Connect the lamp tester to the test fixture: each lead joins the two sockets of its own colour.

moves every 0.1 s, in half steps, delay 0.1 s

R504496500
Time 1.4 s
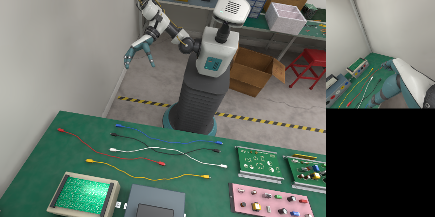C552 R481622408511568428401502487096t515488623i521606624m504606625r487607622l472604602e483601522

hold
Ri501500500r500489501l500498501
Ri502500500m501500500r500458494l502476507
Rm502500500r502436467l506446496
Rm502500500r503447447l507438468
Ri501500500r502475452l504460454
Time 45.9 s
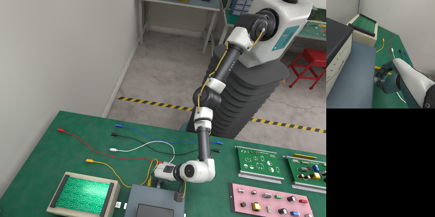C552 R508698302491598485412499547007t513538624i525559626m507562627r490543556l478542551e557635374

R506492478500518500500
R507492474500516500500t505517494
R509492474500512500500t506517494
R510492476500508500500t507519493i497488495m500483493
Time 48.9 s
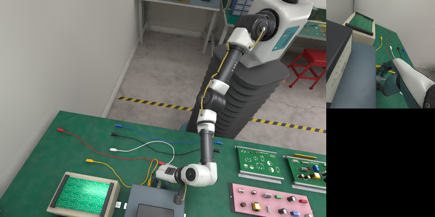C552 R510698300490598485415500553029t513528624i526571625m506573625r490542559l478540553e560634371

Ri499498500m500495500r500500504l500500503
Rr500500502l500500502
Ri500498500r500500502
R501494504
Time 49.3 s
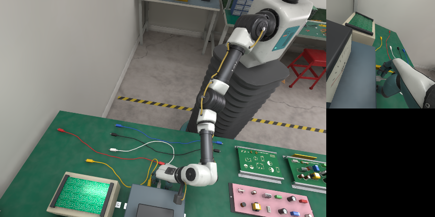C552 R510698301490598485415500553028t515526625i524569625m506569625r490541564l478539558e560634371

R501486506l501500501
R504476509r500499501
R515458513500496500500l501500501
R528444521500494500500r500500501
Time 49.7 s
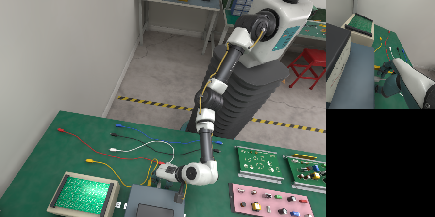C552 R511695302490598485415500553028t515526625i524568625m506568625r490540566l479539559e557635374

R549434523500490500500
R568434526500488500500
R584446523502486500500
R590460523502484500500
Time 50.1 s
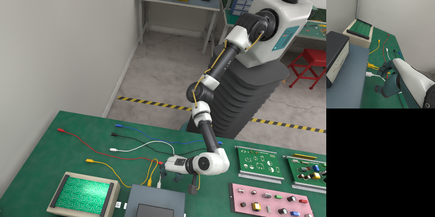C552 R522683306491598484411499546028t515526625i524568625m506568625r490540566l479539559e550637383

R579478519502486498500
R558492515500488498500
R530498506
R513500504
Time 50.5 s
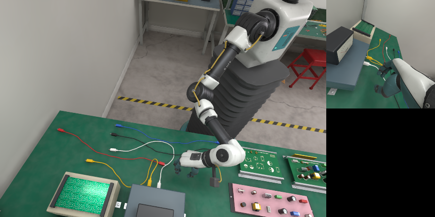C552 R534681308493598483408500539028t515526625i524568625m506568625r490540566l479539559e552640386

hold
hold
hold
B499498500
B495493500
